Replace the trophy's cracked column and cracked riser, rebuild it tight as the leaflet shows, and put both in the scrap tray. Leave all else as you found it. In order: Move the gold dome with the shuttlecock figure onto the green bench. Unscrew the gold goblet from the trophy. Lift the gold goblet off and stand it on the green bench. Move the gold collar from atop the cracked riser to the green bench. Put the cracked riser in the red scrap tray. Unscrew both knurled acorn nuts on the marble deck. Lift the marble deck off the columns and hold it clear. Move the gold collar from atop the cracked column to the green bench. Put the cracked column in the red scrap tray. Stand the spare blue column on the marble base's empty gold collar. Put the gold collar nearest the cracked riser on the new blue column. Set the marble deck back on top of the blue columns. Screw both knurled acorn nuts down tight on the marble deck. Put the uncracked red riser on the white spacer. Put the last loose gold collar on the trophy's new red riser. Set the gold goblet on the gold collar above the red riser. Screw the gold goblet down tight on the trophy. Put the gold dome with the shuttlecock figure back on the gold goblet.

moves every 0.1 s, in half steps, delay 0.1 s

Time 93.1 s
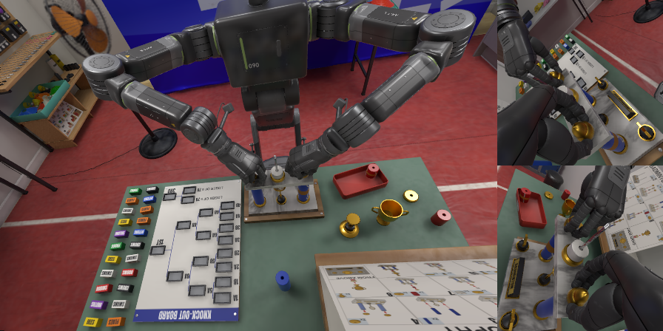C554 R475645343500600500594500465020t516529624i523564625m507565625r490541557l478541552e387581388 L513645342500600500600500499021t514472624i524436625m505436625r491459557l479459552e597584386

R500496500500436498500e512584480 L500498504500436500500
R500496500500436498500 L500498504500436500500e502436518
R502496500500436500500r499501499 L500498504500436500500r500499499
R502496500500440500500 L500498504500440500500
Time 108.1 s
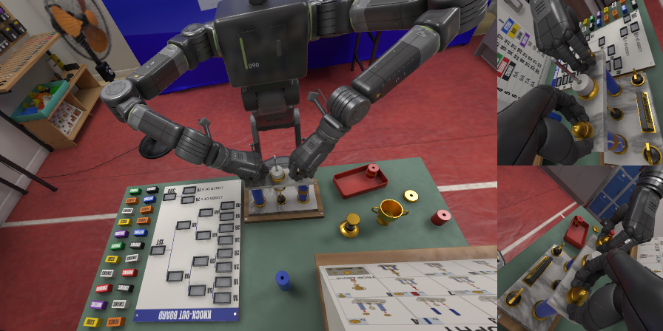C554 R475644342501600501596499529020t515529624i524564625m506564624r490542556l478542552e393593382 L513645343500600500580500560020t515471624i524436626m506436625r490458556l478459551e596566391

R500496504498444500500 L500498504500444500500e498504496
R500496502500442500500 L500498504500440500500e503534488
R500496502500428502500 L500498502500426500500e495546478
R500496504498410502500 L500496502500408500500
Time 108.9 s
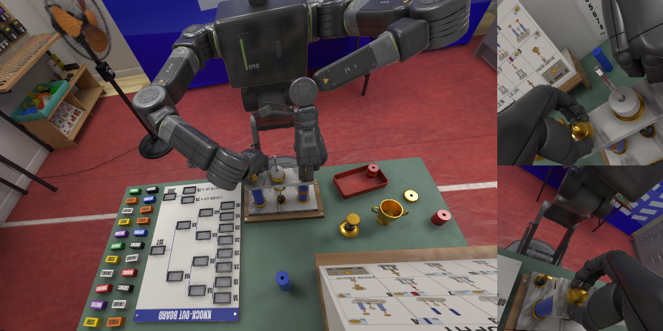C554 R475644342501600501502499600020t516529624i524564625m506564624r490543556l478542551e423592371 L513645343500600500468500595020t516471624i524436626m506436625r490458556l478459551e581570380

R500496504498434502500 L500496502500434500500
Re520486498 L500496502500474500500
R498496502500496502500
hold
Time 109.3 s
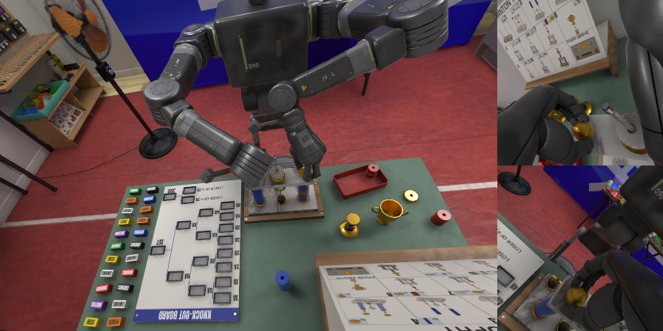C554 R475644342500600500482500598020t516529624i524564625m506564624r490543556l478542551e429588370 L513645343500600500450500586020t516471625i524436626m506436625r490458556l478459551e574571377

R498496504500500500500
hold
hold
R500498502500504500500t500514496i498492498m500495498 L500498502500504498500t501484495i499509497m500507497r500499500
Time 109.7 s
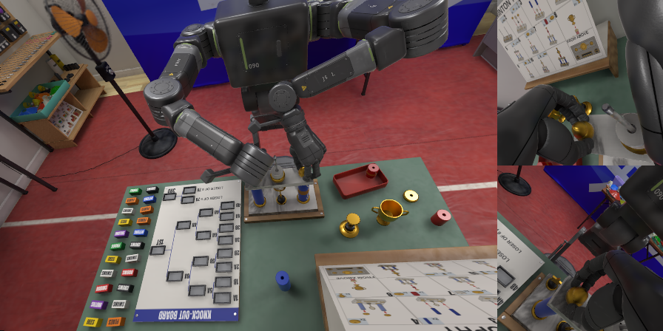C554 R475644342500600500482500598020t516529624i524564625m506564624r490543556l478542551e429588370 L513645343500600500450500586020t516471625i524436626m506436625r490458556l478459551e574571377

R500498502500508500500t500505499i499497500m500498500 L500498502500508500500t500494499i500503499m500503499
R500498502500516500500t500499500i500501500m500501500 L500498502500516500500t500501500i500499500m500499500r500501500
R500498502500528500500t500499500 L500498502500528500500t500501500i500498500r500501500
R500498502500544500500t501498500i500502500m500502500 L500498502500544500500t500501500i499498500m500498500
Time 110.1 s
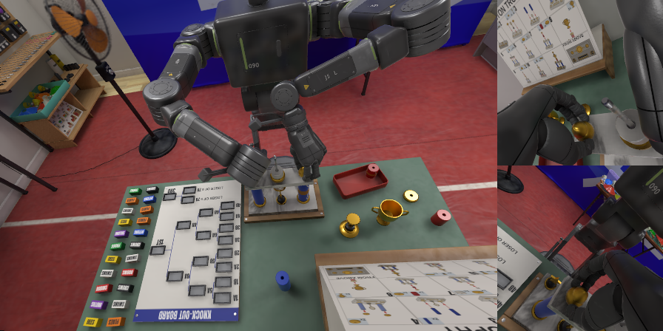C554 R475644342500600501495499600024t515527624i524566626m506566625r490543556l478542551e427589370 L513645342500600500461500592024t516473625i524434626m506435625r490458556l478459551e577571378

R498498502500560500500t501498500i500502500m500502500e457500507 L500498504500560500500t499502500i500498500m500497500e553496524
R498498502500580500500t501497500i500503500m500503500 L500498504500580500500t499504500i500496500m500495500r500500501l500500501
R498498502500594500500m500501500e418498522 L498498504500594500500t499503499r500500503l500500503
R498498502500598500500t500499500m500501500r500500503l500499503 L500498504500598502500m500498500r500501504l500501503
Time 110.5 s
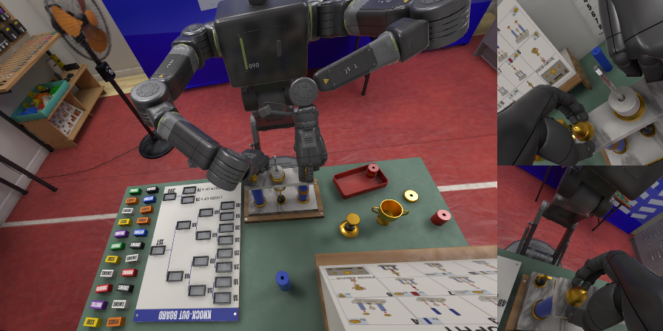C554 R476644342500600500548500588029t516524624i524569626m506568625r490543556l478542551e414589373 L513645343501600501515499599031t515477625i524431626m506430625r490458558l478459552e590571384

R498496502500596500500m500501500r500499504 L500498504500598502500t500499500r500501507l501502505e553498538
R498496502500586498500t499500500i499500500r500498507 L500498502500586502500t500499500r500501505l501501504
R496498502500572498500m500501500r500499504l501498503e437488532 L498498500498570502500r500500504l501501504e516492514
R498498502500564498500r500500503l501498503 L498498500498562502500r500500502l500500502
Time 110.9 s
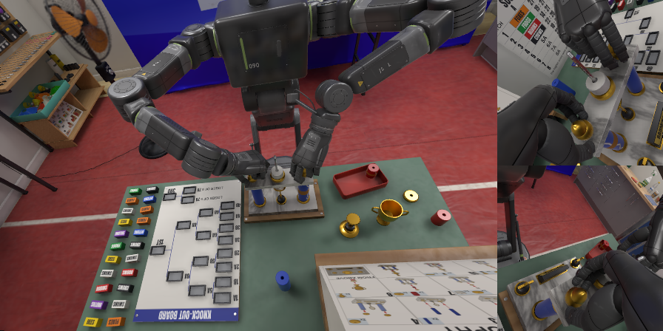C554 R475644342500600501590500543030t515524624i524570626m506569625r490541562l478540555e398588380 L513645343501600500570499571031t515476624i524430626m506430625r490460564l479461558e598571390

R500498502498562498500r500500502l501499503 L500496500500562502500r500500502l500500502e512528501
R500498502500562500500r500500502 L500498500500564500500e517570494
R500498502500562500500l500500502 L500498502498564500500e511582489
R500498502500564500500r500499501 L502498504500564500500
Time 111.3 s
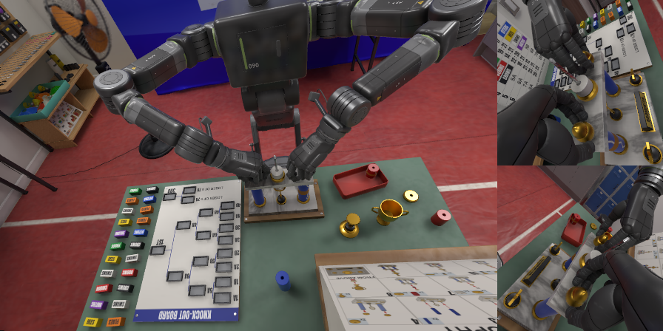C554 R475644342500600500600500498030t515524624i523569626m506569625r490541565l479539558e390583385 L513645343500600500595500532031t515476624i524430626m506430625r490460566l479461560e601582389

R500498504500562500500r500499501e484448522 L502498502500562500500
R498496504500560498500r500499501e502428518 L498498502500562500500
R498496504500560500500 L498498502500562500500
R500496502500558500500 L500498502498558500500
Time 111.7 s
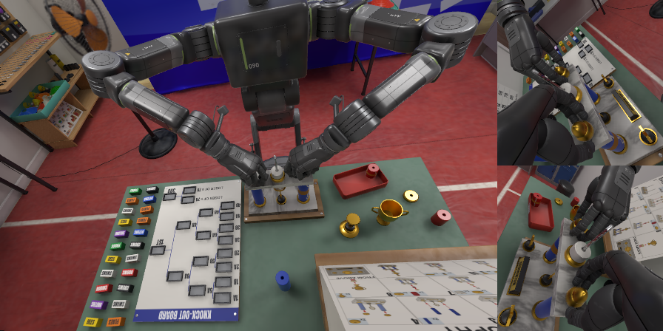C554 R475644342500600500587500450030t515524624i523569626m506569625r490540566l479539559e390569389 L513644343500600500598500482031t515476624i524430626m506430625r490460566l479461560e596589385

R502498504500556500500e521456504 L500500502498556500500
R500498504500554500500e506496497 L500498502500554500500
R500498502500554500500e495528491 L498498502500554500500
R498498500500570500500e500546482 L498498500500568498500
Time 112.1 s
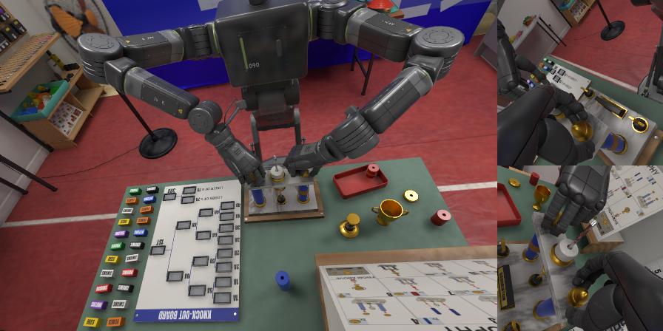C554 R475644343500600500564500424030t515524624i523569626m506569625r490540566l479539559e392566389 L513644343499600500586501449031t515476624i524430626m506430625r490460566l479461560e588592380

R498500500500588500500 L498500500500586498500
R500498500500600500500 L498498502500598498500
R502496502500602500500 L500498504500602500500e410490472
R504496502500604502500 L502498502498604498500e411478476
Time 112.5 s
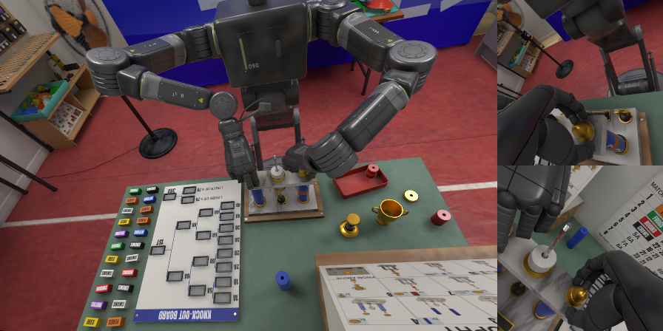C554 R475644342501600501501501400030t515524624i523569626m506569625r490540566l479539559e401569382 L513645343499600500534501406031t515476624i524430626m506430625r490460566l479461560e571593373

R502498502500604502500 L502498502498602498500e418468483
R503500506500576502500 L500498502500574498500
R501498506500534502500 L500496502500532498500
hold
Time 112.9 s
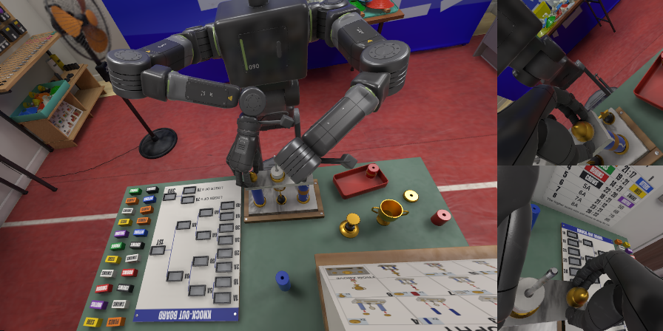C554 R475644342501600500450500413030t515524624i523569626m506569625r490540566l479539559e414569377 L513644342499600500483500401031t515476624i524430626m506430625r490460566l479461560e559589370

hold
hold
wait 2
R502500502
hold
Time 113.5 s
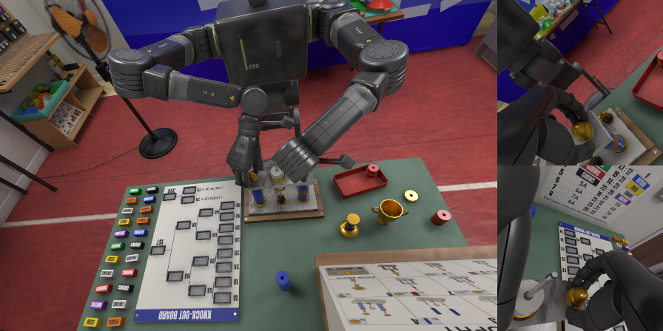C554 R476644342500600500450500413030t515524624i523569626m506569625r490540566l479539559e414569377 L513645342500600500483500401031t515476624i524430626m506430625r490460566l479461560e559589370

R500498502
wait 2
R500498502500496500500t500504500i500495500m500497500 L500498502500496500500t500497500i500504500m501504500
R500498502500490500500t500505500i500494500m500496500 L500498502500492500500t500496500i500506500m501505500
R500498502500482500500t500505500i500494500m500496500e489490505 L500498504500484500500t500496500i500506500m500505500
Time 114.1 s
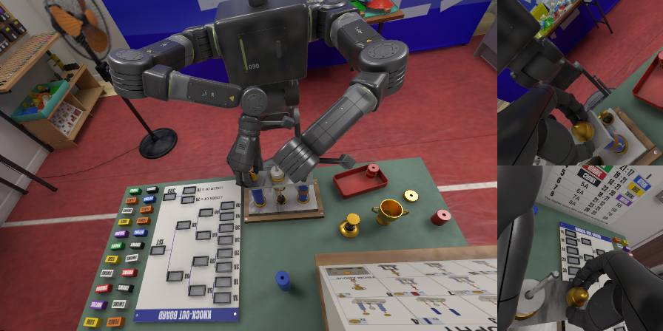C554 R475644342500600500453500412025t515526624i524566626m506567625r490540566l479539559e413570377 L513644342500600500486500401026t516474624i524433626m507433625r490460566l479461560e560589370

R500498502500474500500t500499500i500494500m500496500 L500498504500472500500t499496500i500506500m500505500
R500498502500458500500t500502499i500498499m501500500 L502498502500456500500t500501500i500501500m500506500
R500498504500440500500t500509498i499496499m500497499r500500499 L500500502500440500500t501497499i499503499m500502499
R500498504500420500500t501517496i499494498m500495498r500500497l501501498 L500498502498420500500t502489497i498506498m499505497r500500498l500500498
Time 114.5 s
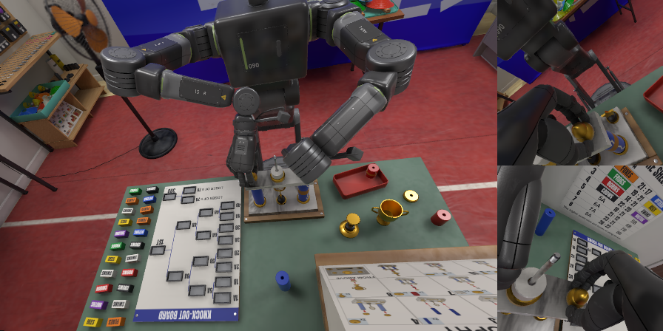C554 R476644342500600501489501401022t516528624i524564626m506566625r490540565l479539559e406569380 L513645343500600500524500403023t515474624i524436626m507436626r490460566l479461560e566590371

R498498502500404500500t501519495i499491497m500492497e420508538 L502498502498404500500t503482495i498509497m499507496r500500497e581496523
R498498502500400498500r500500497l501501497 L502498502500402502500t503481495i498510497m500508497l501500497
R498498502500404498500t500519495i498490497m500491497r500500497e446498535 L500496502500404502500m500508497r500500497e583490535
R498496502500416498500t500518494r500500497l500500498 L500496502500416502500r500500497l501499497
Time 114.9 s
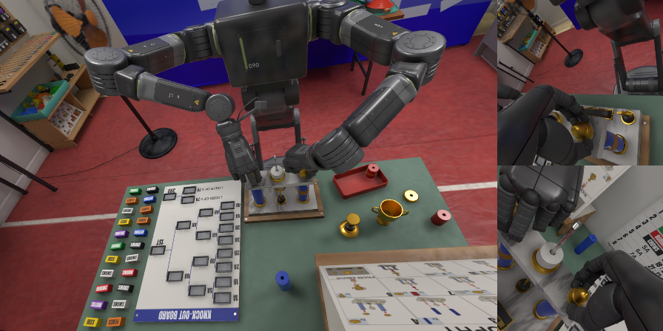C554 R475644343499600501557501418020t516529624i524564626m507565625r490540561l479540556e392570387 L513645343501600500581500442021t515472624i524436625m506436625r490460562l479461556e583589377

R500496500498430498500r500500497l500500498e486494514 L502496502500430502500r500500497
R500496500498438498500r500500497l500500498 L502496502498436502500t502482495r500500497l500500498
R500496500500438498500e482546500 L500496502498438500500r500500497l500500498e545478527
R500496498500438498500i499490497r500501498l500501498e477586493 L500496502500438500500
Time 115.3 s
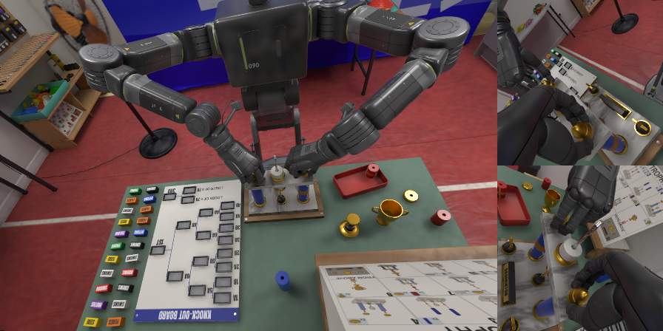C554 R476644343500600500588501452020t516528624i523563626m507564625r490540558l479540553e388573389 L513645343500600500599500485021t515472624i524436626m506436625r491460559l479460553e594586384

R500496498500436498500e485596490 L500498502500434500500r500499498l500499498
R500496500500434498500e504590483 L500496502498434500500
R500496500500434500500t499519494r499501499l500501499e516578480 L500496502498438500500t502486496i499509497m500507497r499499498e511442521
R500496500500436500500 L500498502500436500500t502488497i499508498m500506498r499499499l500499499
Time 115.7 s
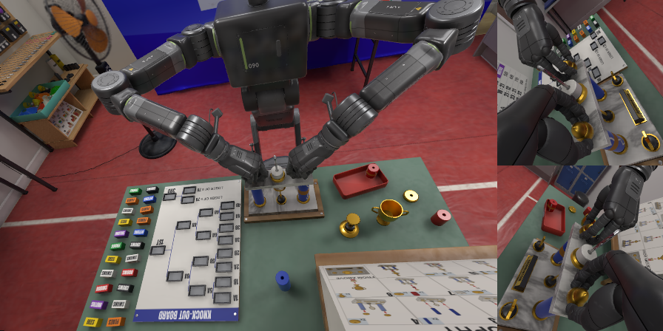C554 R475644343500600500600500492020t517528624i524563626m507564625r490541557l478541552e388591386 L513645343500600500596500527021t515472624i524436626m506436625r490459557l479459552e599577389

R500496500500438498500 L500496502500438500500t502486496m500507497
R500496500502438500500t498519494r500501499l500500499 L502496502500440502500t502485496i498509497r500498499e487448510
R502496500502442500500 L500498504502442500500e496484502
R502496500500444500500 L500498504502442500500t502484496i498510497m500508497e504516496
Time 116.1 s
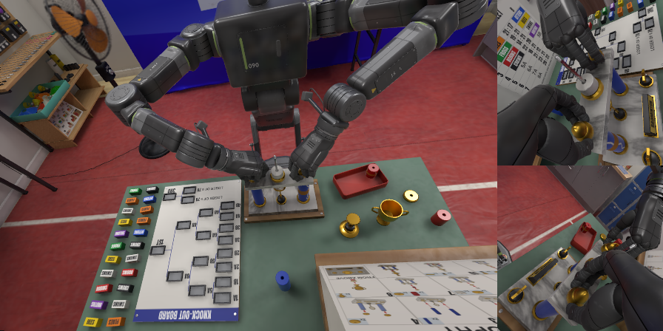C554 R475644343500600500593500536020t516529624i524563626m507565625r490542556l478542551e396596381 L513645343500600500576500565021t514472624i524436626m506435625r490457556l478458551e597567391

R502496500500438500500 L500498502500436500500t503483495i498511497m500509496e505540487
R502496500500420500500 L502498502500420500500e493554477
R502496500500402500500e591488465 L502498502500402500500
R502496500500396500500 L500498502500394500500
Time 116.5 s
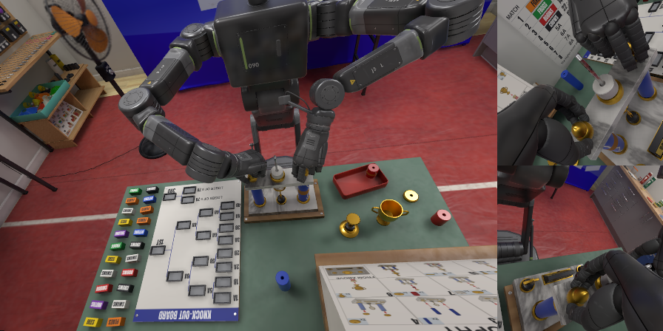C554 R475644342501600500551499586020t516529624i524563626m507565625r490542556l478542551e410596374 L513644343499600500519500598021t515471624i524436626m506436625r490457556l478458551e595575386

R502496500498396502500e599484472 L500498502500394498500
R504496502498396502500e590468479 L500496502500394498500
R504496502500408502500e577454489 L500496504500406498500e411490464
R504496502500446502500 L500496504502446498500
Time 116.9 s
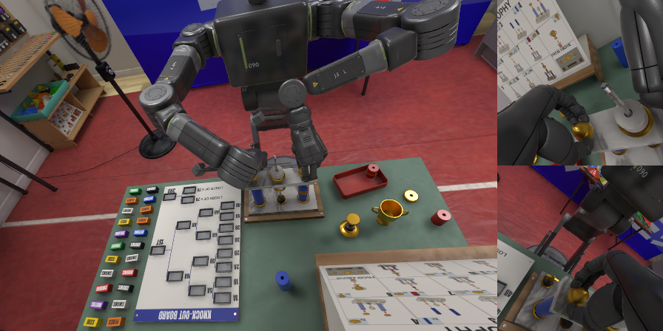C554 R475644342501600500491500600020t516529624i524564626m507565625r490542556l478542551e427590370 L513644342499600499457500590021t515472624i524436626m506436625r490457556l478458551e577574377

hold
Rt499517495m499490496r500501500
R504496504500500500500
Rt499511497i499493498m499493497 Lt502489497i499507498m500506498
R502496504500504500500t500503500i500498500m500498500r500499500 L502498504500504500500t500497500i500502500m500501500
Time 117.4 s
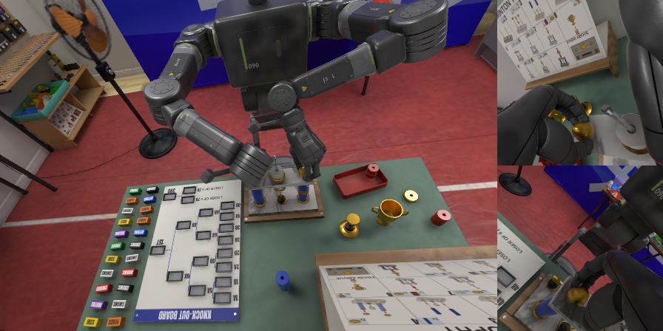C554 R475644342500600500483500598021t516529624i524564626m506566625r490543556l478542551e429588370 L513644343500600500450500587021t515472624i524436626m507436625r490457556l478458551e575573376

R502498504500510500500t500499500i500501500m501501500 L502498504500510500500t500501500i500499500m500499500
R502498504500520500500t500499500i500502500m501501500 L500498502500518500500t500501500i500499500m500499500
R502498504500530500500t500499500i500502500m500502500e486498502 L500500502500530500500t499502500i499498500m500498500
R500498504500546500500t500498500i500502500m500502500 L500498502500548500500t500502500i499498500m500497500e538496518
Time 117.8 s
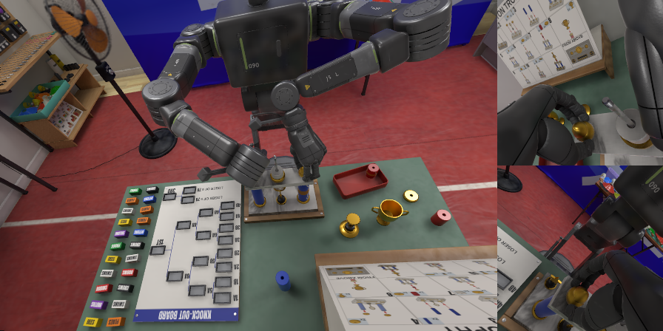C554 R475644342500600500496500600025t516527624i525566626m507568626r490542556l478542551e427588370 L513644342500600500462500593025t515474624i524434626m506434625r490457556l478458551e578574378

R498498504500564500500t500496500i499504500m500503500 L500498502500564500500t500503500i500497500m500496500
R498496502500584500500t500497499 L500498502500584500500i500496500m500498500r500501501l500500501
R498500502500596500500t500499500i500503500r500499502l500499501 L500500504500596500500t500501500r500502503l501502502e580510543
R498498502500596498500r500497503l501498505 L500498504498594502500r500503504l501503503
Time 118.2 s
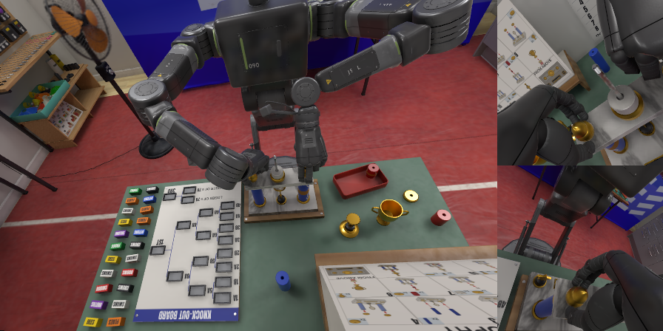C554 R476644342500600500551500586031t516524624i524570626m507570626r490542556l478541551e413589373 L513645342501600501519499598031t515477624i524430626m507431625r490458557l478459552e592574385

R498496502500590498500i500500499r500499506l500499504e419492532 L498498504500590502500i500500499l501502503e546494535
R498496502502580498500m499499499l501498504 L500498502500580502500m500499500r500502503l500500505
R498496502502570498500t499500500r500499503l501499504 L500498500500570502500r500500502
R498498502500566500500r500500502l501500504e449480530 L500498500500566502500r500500502
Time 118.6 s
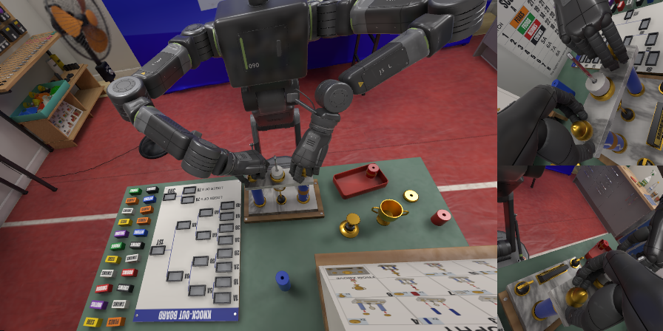C554 R475644343500600501591500542031t515524625i524570625m506570625r490540562l479539557e398588380 L513645343500600501571499571032t515477625i524430625m507430625r490461561l479461557e599574390

R498498502498566500500r500500502 L500496500498566500500r500500502l500500502
R500498502500566498500r500500502 L500496500498566500500r500500502e507564491
R500498502500566498500r500500502l500500501 L500498502500566500500r500500502e505586487
R500498502500566500500 L502500502500566500500r500500502e494586483
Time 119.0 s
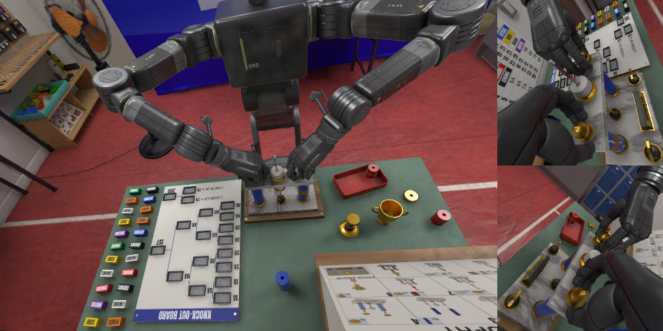C554 R475644342500600500600500495031t515524624i524570625m506569625r490540565l479539559e390582386 L513644343501600500595499530032t515477625i524430625m507430625r490461564l478461559e601585389

R500496504500562500500 L500498502500564502500
R500494502500560500500e508424515 L500498502500562502500r500499501
R498502504500558500500 L500502502498560500500r500499501
R500496504500556500500 L500498502498556498500
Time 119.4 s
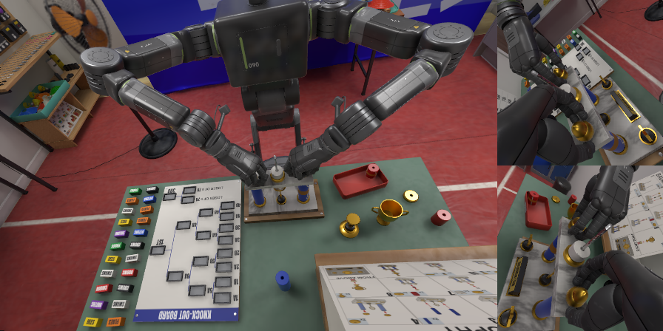C554 R475645342500600500585500447031t515524624i524570625m506569625r490540566l479539560e391567389 L513644342499600500598501479032t515477625i524430625m507430625r490460566l478461559e596594385

R500496504502552500500e523458503 L500498502500552498500
R500498504502552500500e506500497 L498498502500550500500
R500500502500554500500e495530491 L498498502500552500500
R500498500498570500500e495558478 L498498502500568498500
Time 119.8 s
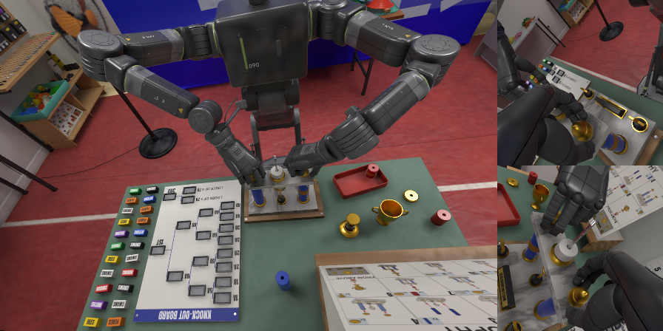C554 R475645343500600501563501422031t515524624i524570625m506569625r490540566l479539560e393564389 L513644343500600500585501448032t515477625i524430625m507430625r490460566l478461559e588596380

R500498500500588500500e514554468 L498498502500586498500e421490463
R500498500500600500500 L498498500500598500500e407484463
R500498502500602502500 L500498500498602500500
R502496502500604502500 L502498504498606498500e410474474
